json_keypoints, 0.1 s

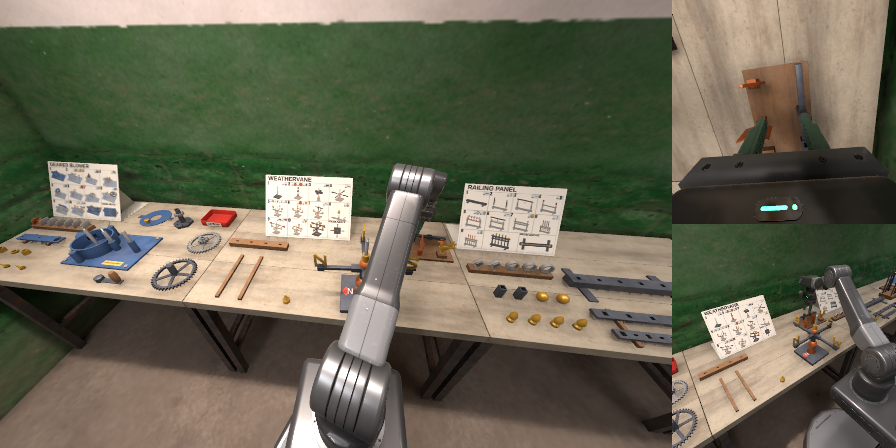R 730 -245 123, 0 10 -99, 100 -5 -1, 49. Base. Head 7 38. Camera -81 9 736, 79 10 -61, 12 -99 0
{"arm": {"points": [730.3, -257.7, 242.2, 695.6, -243.8, 123.0, 764.9, -247.1, 122.7]}, "base": [0.0, 0.0, 0.000], "head": [0.124, 0.655]}

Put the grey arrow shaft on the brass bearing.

{"arm": {"points": [755.6, -264.5, 227.2, 721.0, -255.6, 107.5, 790.4, -256.9, 107.5]}, "head": [0.122, 0.656]}
